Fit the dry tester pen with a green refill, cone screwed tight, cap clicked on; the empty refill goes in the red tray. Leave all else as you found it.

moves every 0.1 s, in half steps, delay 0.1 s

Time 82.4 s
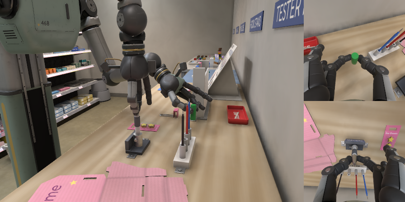C516 R484550402500600499525501597007t500487644i523577645m500512645r477578645e423450371 L528557428557559443430500429010t500516644i523421644m500488646r477420644e444548533

R500498503499602499500
R499498501499600499500e501500501
R500498503501594499500
R500498503501584499500e504508502
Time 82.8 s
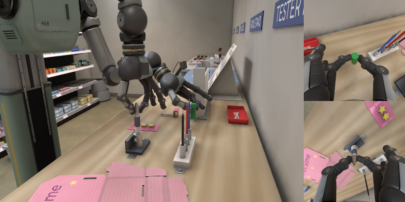C516 R484550402500600498585501552007t500487644i523577645m500512645r477578645e423450371 L528556428557559443430500429010t500516644i523422645m500488646r477422645e444548533

R500498503500568500500e504496504
R500498503499550499500
R498498504499528499500e503498503
R498498507500510500500
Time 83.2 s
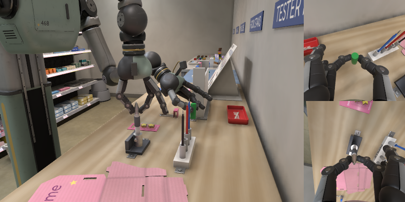C516 R484550402500600498600500502007t500487644i523577645m500511645r477578645e423450371 L528556428557559443430500429010t500516644i523422645m500488646r477422645e444547533

L498498504
hold
hold
hold
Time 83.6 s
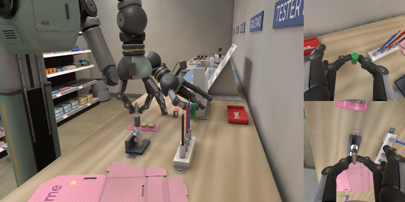C516 R484550402500600498600500497007t500487644i523577645m500511645r477578645e423450372 L528556428558559443430500429010t500516644i523422645m500488646r477422645e444547533

hold
L498498504
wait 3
R500498506501512499500
R500498506501526499500
R500498506500530500500
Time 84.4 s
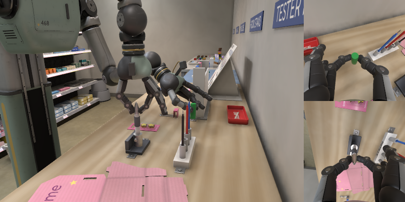C516 R484550402500600498600500493007t500487644i523577645m500511645r477578645e423450371 L528556429558559443430500429010t500516644i523422645m500488646r477422645e444547533

R500498506500528500500
R500498506500518500500
hold
hold
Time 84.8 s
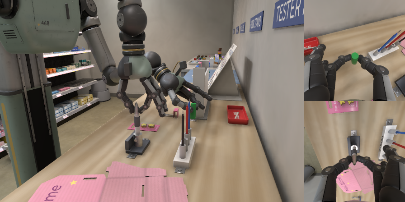C516 R484550402500600499597500474007t500487644i523577645m500511645r477578645e423451371 L528556429558559443430500429010t500516644i523422645m500488646r477422645e443547533

R500498503500512500500t500518491i500501500m500474486
R500498503500526500500t500522488m500469482e503500503
R500498503500540500500
R500498503499544499500
